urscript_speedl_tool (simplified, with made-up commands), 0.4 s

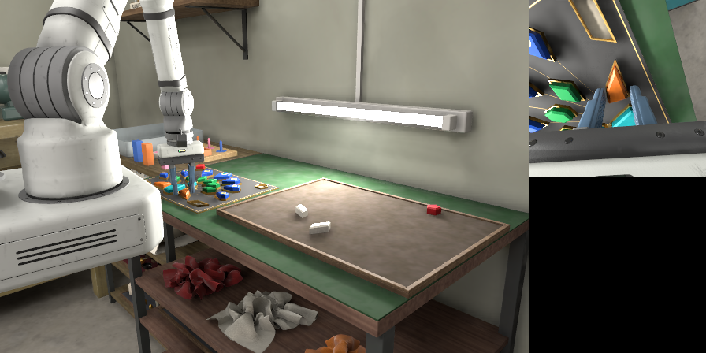R -221 332 1086, 0 100 0, -94 0 -34, 32. Base. Camera 355, -1 27 96, 100 3 0

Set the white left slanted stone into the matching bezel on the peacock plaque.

speedl(in_tool([0.043, -0.036, -0.081, 0.00, 0.00, 0.00]), a=5)
rq_move(180)
set_base([0.000, 0.000, 0.000])
